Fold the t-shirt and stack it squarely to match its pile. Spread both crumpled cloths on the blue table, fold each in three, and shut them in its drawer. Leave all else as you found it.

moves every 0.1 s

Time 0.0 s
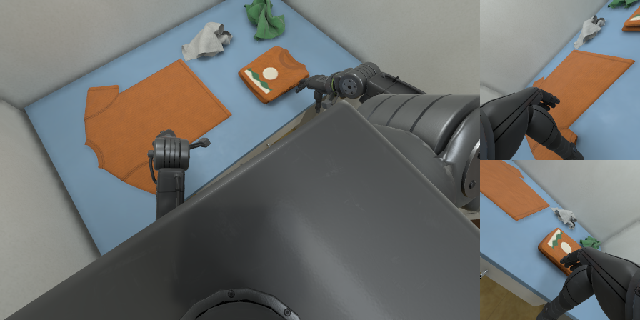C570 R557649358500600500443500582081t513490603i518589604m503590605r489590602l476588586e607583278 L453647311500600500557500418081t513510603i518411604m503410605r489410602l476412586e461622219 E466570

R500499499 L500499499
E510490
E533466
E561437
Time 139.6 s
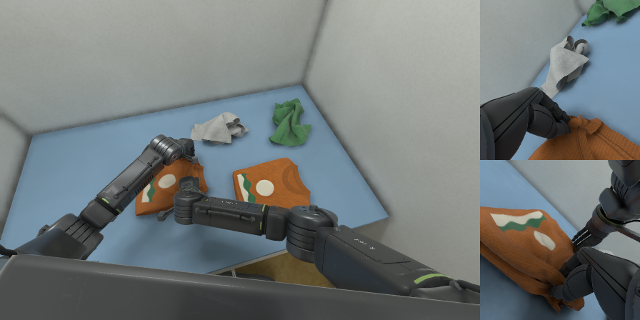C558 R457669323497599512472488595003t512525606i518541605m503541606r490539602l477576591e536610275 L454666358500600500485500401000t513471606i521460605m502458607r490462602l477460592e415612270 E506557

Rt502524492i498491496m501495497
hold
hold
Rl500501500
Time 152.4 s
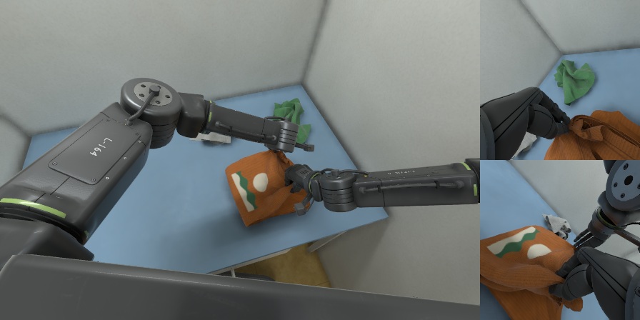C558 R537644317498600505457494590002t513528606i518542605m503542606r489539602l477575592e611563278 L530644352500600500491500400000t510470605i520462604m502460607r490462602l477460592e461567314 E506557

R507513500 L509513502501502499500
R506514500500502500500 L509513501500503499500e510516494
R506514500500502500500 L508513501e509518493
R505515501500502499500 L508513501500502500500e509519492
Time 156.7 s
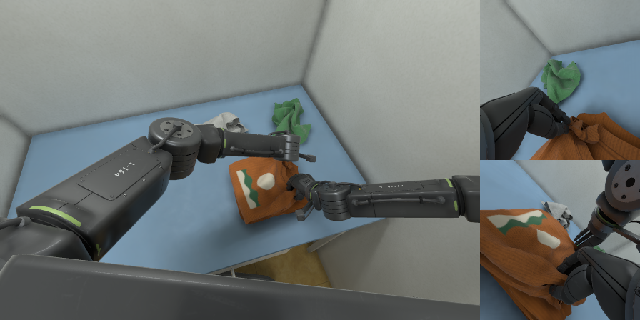C558 R542658318498600505464495593018t513525604i518554606m503556606r489553602l477564592e611572276 L537658354500600500485500401000t510470605i520462604m502460607r490462602l477460592e468582307 E506557

R500499496t500494500i499506499r500507500
Ri500502500m500502500l500498499
R499499496i500499500l500499500
hold
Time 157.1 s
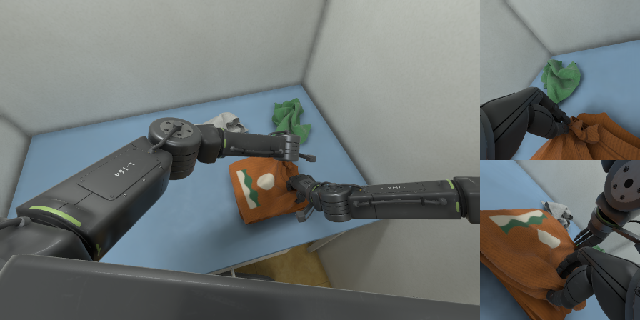C558 R543658317498600505464495593029t513519604i518560605m503560606r489560602l477562592e611572275 L537658354500600500485500401000t510470605i520462604m502460607r490462602l477460592e468582307 E506557

R500499497
R500500497
R500500497
R500500496
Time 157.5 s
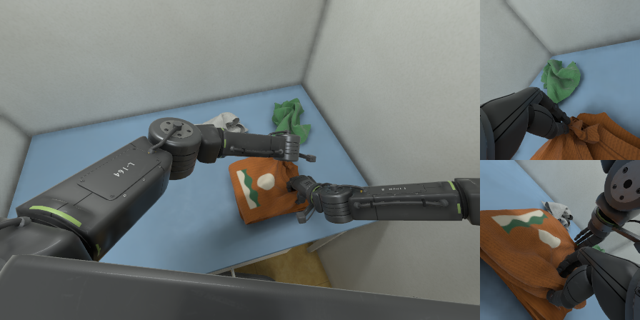C558 R543658316498600505464495593028t513519604i518560605m503560606r489560602l477562592e611572274 L537658354500600500485500401000t510470605i520462604m502460607r490462602l477460592e468582307 E506557

hold
R500499496
hold
R500499497
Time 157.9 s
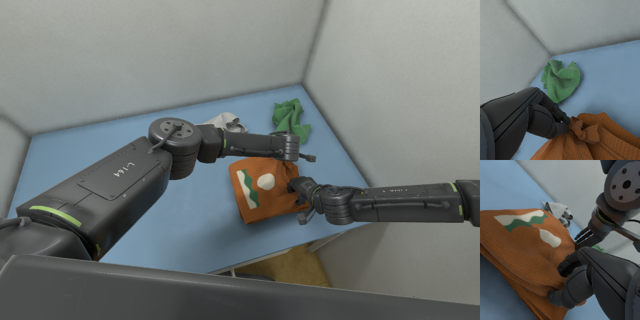C558 R543658315498600505464495593028t513519604i518560605m503560606r489560602l477562592e612572274 L537658354500600500485500401000t510470605i520462604m502460607r490462602l477460592e468582307 E506557

R500499497
R500499496
R499499496499500500500
R499499496
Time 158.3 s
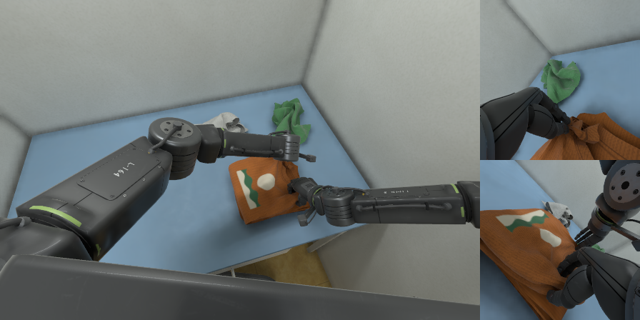C558 R543658314498600505464495593028t513519604i518560605m503560606r489560602l477562592e612572273 L537658354500600500485500401000t510470605i520462604m502460607r490462602l477460592e468582307 E506557

hold
R500500497
R500500496500500499500
R500500496
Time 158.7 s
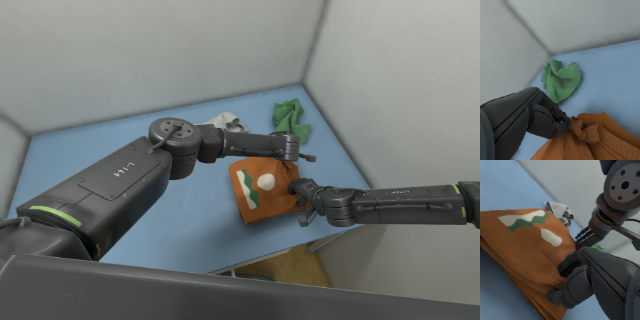C558 R543658313498600504464496593028t513519604i518560605m503560606r489560602l477562592e613572273 L537658354500600500485500401000t510470605i520462604m502460607r490462602l477460592e468582307 E506557

R500499496499500499500
R500499496e499496503
hold
R500499497
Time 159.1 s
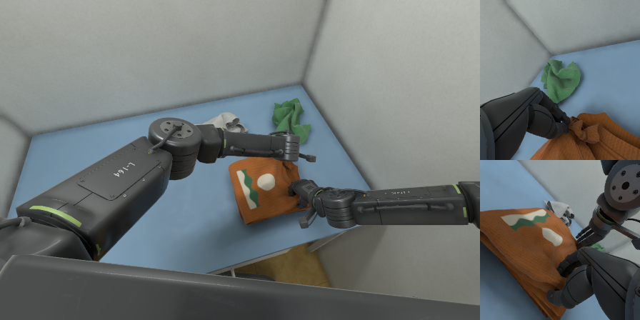C558 R544658312499600503464497593028t513519604i518560605m503560606r489560602l477562592e612571273 L537658354500600500485500401000t510470605i520462604m502460607r490462602l477460592e468583307 E506557

R500499497
R500499496499500500500
R500500496
R500500496
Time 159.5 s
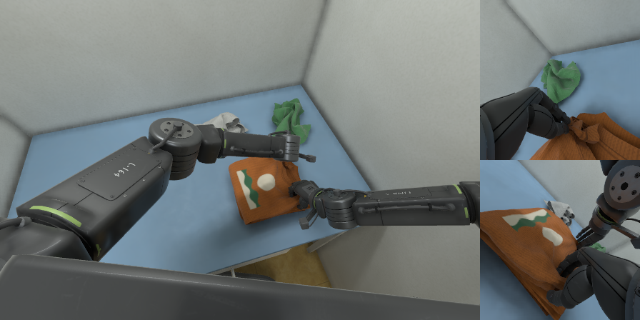C558 R544658312499600502464498593028t513519604i518560605m503560606r489560602l477562592e613571273 L537658354500600500485500401000t510470605i520462604m502460607r490462602l477460592e468583307 E506557

R500500496
R500499496
R500499496
R500499496499500499500
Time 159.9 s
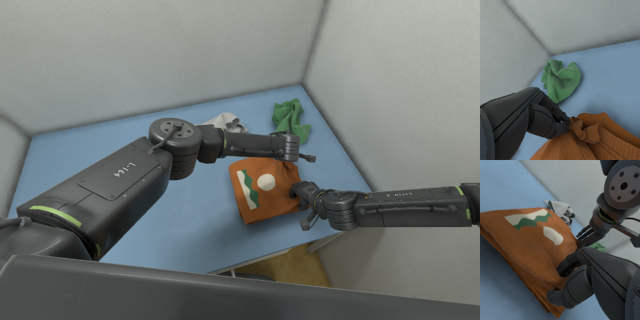C558 R544658311499600502464498593028t513519604i518560605m503560606r489560602l477562592e613571273 L537658354500600500485500401000t510470605i520462604m502460607r490462602l477460592e468583307 E506557

R500500496
R500500496
R499500496
R500499495
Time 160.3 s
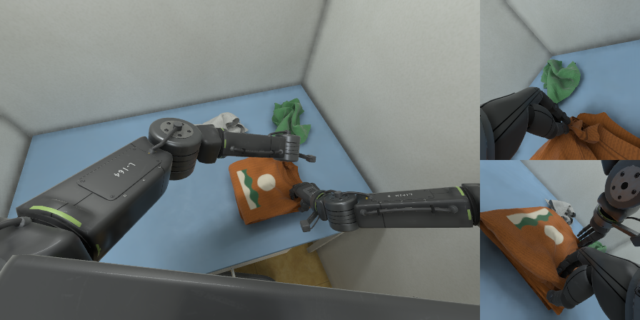C558 R545658310500600501464499593029t513519604i518560605m503560606r489560602l477562592e613571272 L537658354500600500485500401000t510470605i520462604m502460607r490462602l477460592e468583307 E506557

R500499495499500500500
hold
R500500496
R500500496
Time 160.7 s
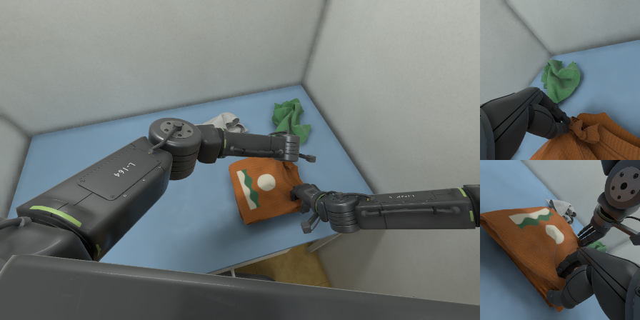C558 R545658309500600500464500593029t513519604i518560605m503560606r489560602l477562592e614571272 L537658354500600500485500401000t510470605i520462604m502460607r490462602l477460592e468583307 E506557

R500499495
hold
R500498496
R500498496
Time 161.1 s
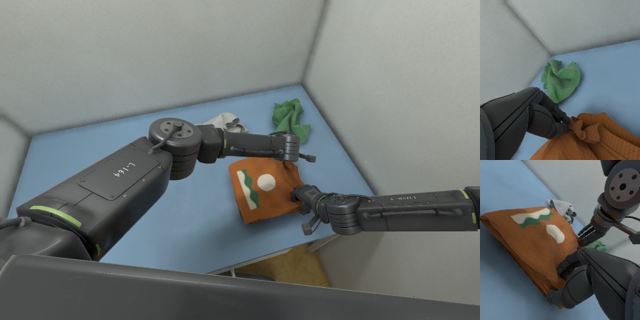C558 R545658307500600500464500593029t513519604i518560605m503560606r489560602l477562592e614571271 L537658354500600500485500401000t510470605i520462604m502460607r490462602l477460592e468583307 E506557

R500497495
R500497495
R500496495
R500496495
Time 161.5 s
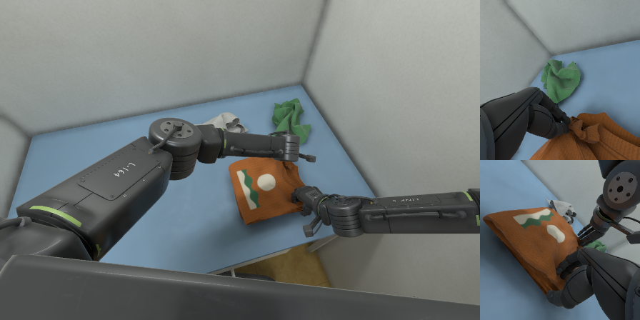C558 R545657306500600500464500593029t513519604i518560605m503560606r489560602l477562592e615570270 L537658354500600500485500401000t510470605i520462604m502460607r490462602l477460592e468583307 E506557

R500495495e504501494
R500495495e504503492
R501495495e504502492
R501495496e503499495
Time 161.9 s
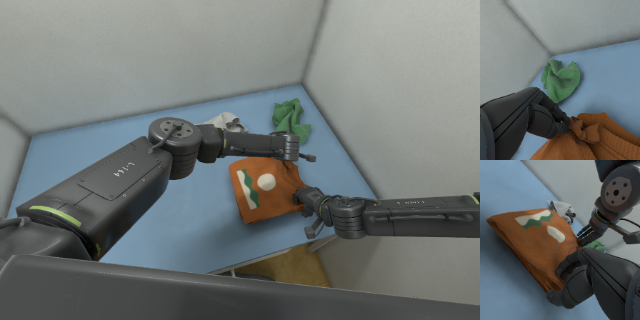C558 R546655305500600500464500593029t513519604i518560605m503560606r489560602l477562592e616570268 L537657354500600500485500401000t510470605i520462604m502460607r490462602l477460592e468582307 E506557

Re501499498
hold
R499499498
hold
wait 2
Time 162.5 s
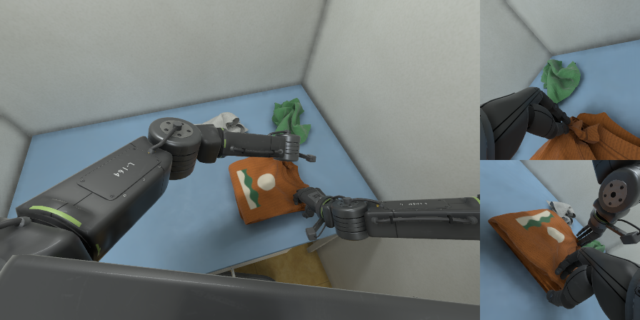C558 R546655304500600500464500593029t513519604i518560605m503560606r489560602l477562592e617570267 L537658354500600500485500401000t510470605i520462604m502460607r490462602l477460592e468582307 E506557

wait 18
R499499499 L499499500t504482493i497506497m502506496r500499500
R499498499 L499499501t503491496i498499500m501498498r499493501l498495501e502505497
R499497498 Lt503504499i499487502m500487499r499487501l499486501e501507496
R499496498 L499500501t503510500i499482501m500486499r500480501l500481500
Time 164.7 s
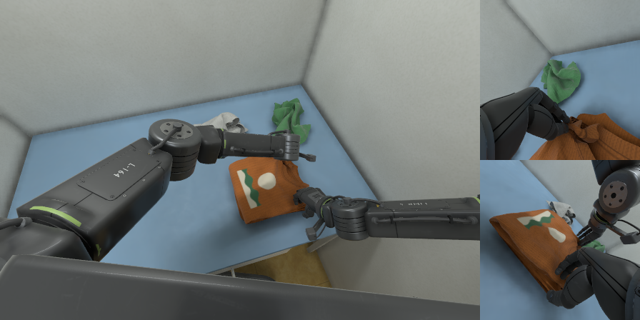C558 R546654304500600500464500593028t513519604i518560605m503560606r489560602l477562592e617570267 L537658355500600500485500401000t511468604i519458605m503455606r489456603l475455592e468584306 E506557

R498496498 L499500501500500500500t502513500i499481500m500488499r500486499e501507496
R498496498 L499499502i499488499m501491499l501492499e501507496
R498496498 L499499502t500504500i499495500m500495500r500497499l501496500e501507496
R498496498 L498499502e501507496
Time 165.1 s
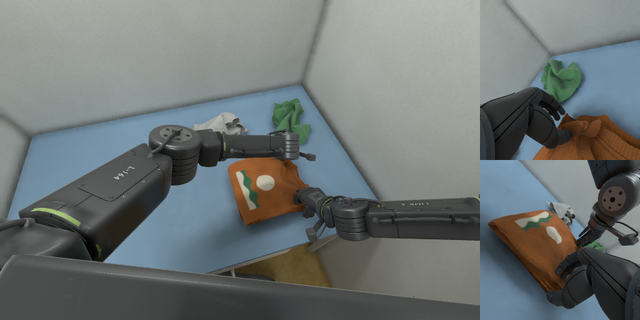C558 R546653304500600500464500593028t513519604i518559605m503560606r489560602l477562592e617570267 L537658355500600500485500401027t513480604i518441605m503442605r489442602l476440592e468586305 E506557

R498496498 L498499502e501506497
R498496498 L498499502e501506496
R498495498 Le501506496
R498495499 L498499502
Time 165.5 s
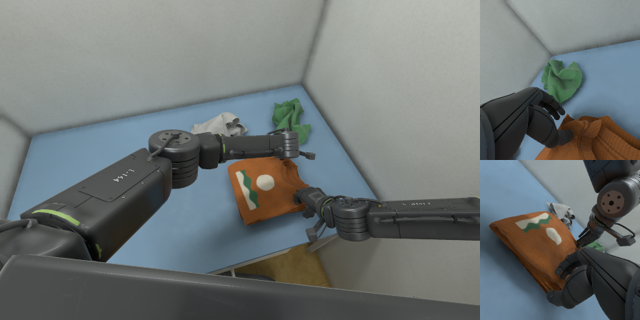C558 R545652303500600500464500593028t513519604i518559605m503560606r489560602l477562592e617569267 L537658356500600500485500401027t513481605i517441605m503441605r489441602l477439592e468588304 E506557

R497495499
R497495499 L498500502
R497495498 L499499502
R497495498 L499499502
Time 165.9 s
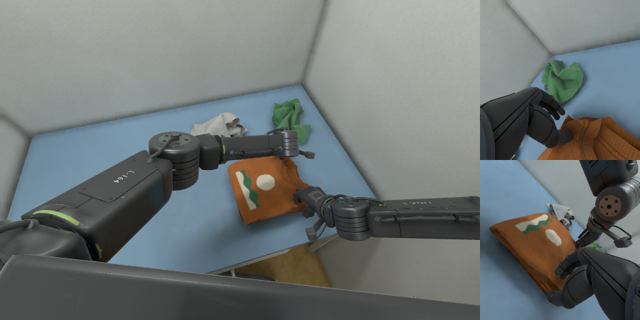C558 R545651303500600500464500593028t513519604i518559605m503560606r489560602l477562592e617569267 L537658357500600500485500401027t513481605i517441605m503441605r489441602l477439592e468588304 E506557

R497495498 L499498502
R496494498 L498498502
R496494499 L498497502
R496494499 L498497502
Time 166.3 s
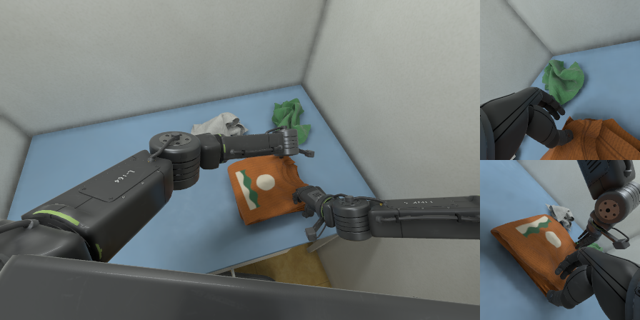C558 R544649303500600500464500593028t513519604i518559605m503560606r489560602l477562592e617568267 L537658358500600500485500401027t513481605i517441605m503441605r489441602l477439592e468588304 E506557

R496493499 L498497502
R496493498 L498497502
R496493498 L498497502t500499500
R496493498 L498496502
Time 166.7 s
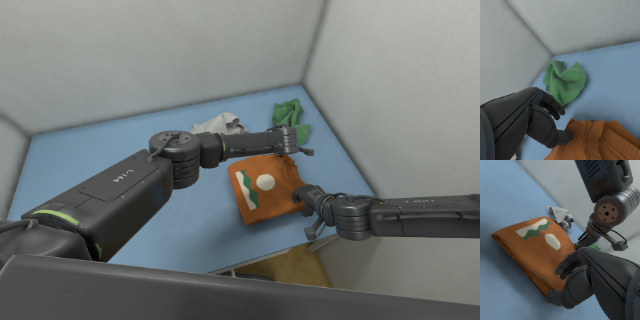C558 R543647303500600500464500593028t513519604i518559605m503560606r489560602l477562592e617568267 L537657359500600500485500401027t513481605i517441605m503441605r489441602l477439592e468587304 E506557

hold
hold
hold
hold
R498498499 L498496500
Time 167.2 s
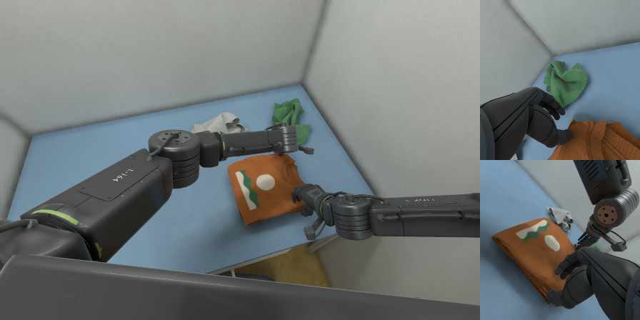C558 R543646303500600500464500593028t513519604i518559605m503560606r489560602l477562592e617568267 L537656360500600500485500401026t513480605i517441605m503441605r489441602l477439592e468587304 E506557

R497498499 L497493500
R495497499 L496489501
R494496499500499499500 L495486502
R493495498 L493482503
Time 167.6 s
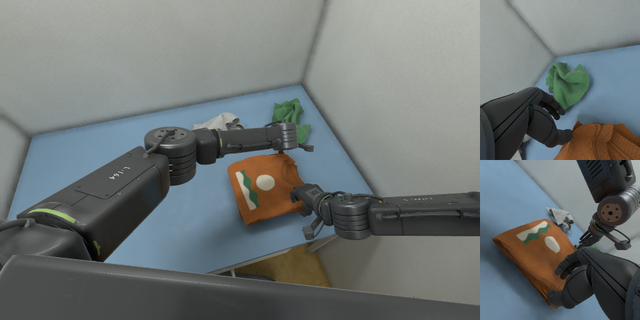C558 R542645302500600500463500593028t513519604i518559605m503560606r489560602l477562592e617568268 L536653361500600500485500401026t513480605i517441605m503441605r489441602l477439592e466586306 E506557

R492494498500498500500 L492479503
R491494498500498500500 L490476503
R489493498500498500500 L488474503
R487493498500498500500 L485475502
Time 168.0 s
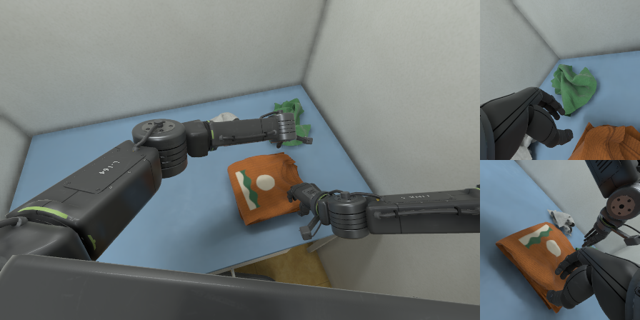C558 R539643302500600500461500592028t513519604i518559605m503560606r489560602l477562592e616567270 L533646362500600500485500401026t513480605i517441605m503441605r489441602l477439592e462583308 E506557

R486494497500498500500 L483478501
R484495497500498500500 L481484500
R482496496500498500500 L480491498500499500500
R481497496500498500500e488503516 L477496496
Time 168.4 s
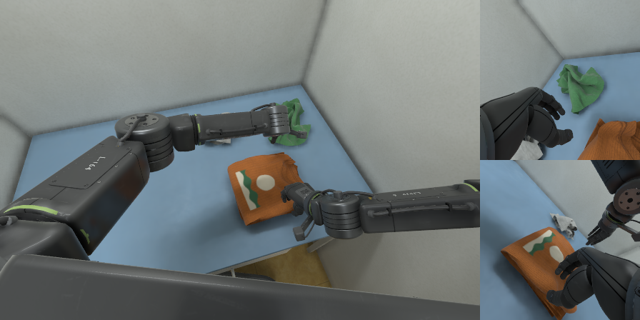C558 R534642301500600500459500591028t513519604i518559605m503560606r489560602l477562592e614568273 L527641362500600500485500401026t513480605i517441605m503441605r489441602l477439592e455581310 E506557

R480498495500498500500 L475499495500498500500
R479499495500498500500 L473499494499497500500
R478499495500498500500 L471500493e474498501
R477498495500498500500 L469499492500497500500
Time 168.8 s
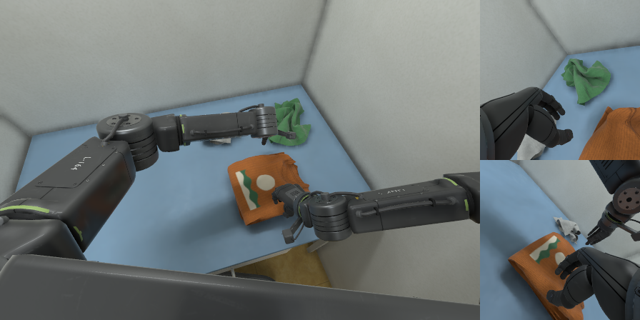C558 R528642300500600500457500590028t513519604i518559605m503560606r489560602l477562592e609570278 L519641360500600500488500401026t513480605i517441605m503441605r489441602l477439592e447582310 E506557

R477498495 L468499492500498500500
R476498494500498500500 L466499491500498500500
R476499493 L464500491500498500500
R475499493500498500500 L461500490500497501500
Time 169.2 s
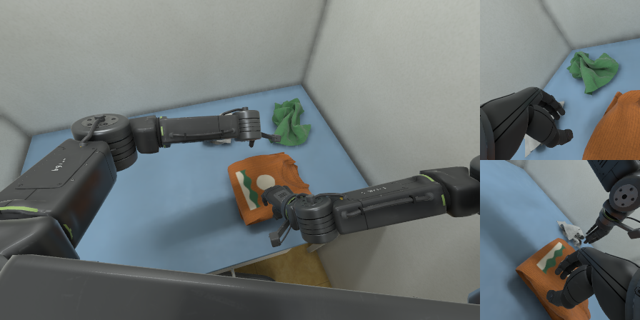C558 R520641298500600500456500590028t513519604i518559605m503560606r489560602l477562592e604573283 L508641358500600500490500400026t513480605i517441605m503441605r489441602l477439592e436581309 E506557

R474499493500498500500e477508517 L459500489
R473499493e475508517 L457499488499497500500
R473499493500498500500e474507517 L455499488
R472499492 L454499487500497500500
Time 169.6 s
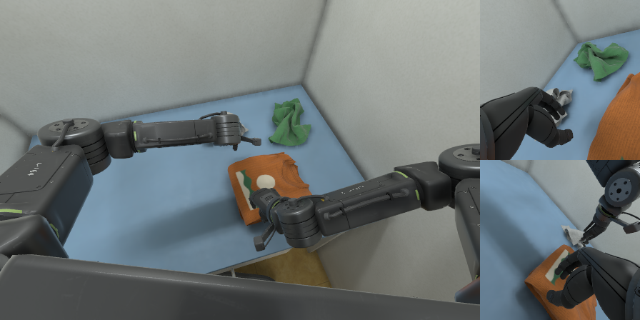C558 R512641296500600499454501589028t513519604i518559605m503560606r489560602l477562592e596576288 L495641354500600500493500400026t513480605i517441605m503441605r489441602l477439592e424581306 E506557

R472499492500498500500 L452500486e459492485
R471499492 L450500485500497501500
R470499492500498500500 L448500485
R469499491 L446499485499497500500
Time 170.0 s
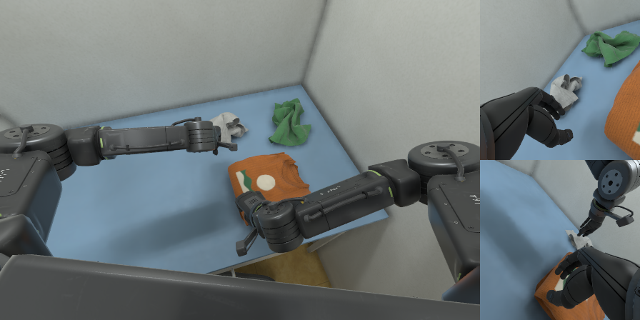C558 R503641294500600499452501588028t513519604i518559605m503560606r489560602l477562592e587580292 L479641350500600500496500400026t513480605i517441605m503441605r489441602l477439592e410579300 E506557

R468499491501498500500 L445499484
R468499490501498500500e466508511 L444499484500497500500
R469499491e463499515 L445499483
R471500491500498500500e461488519 L447500484500498500500
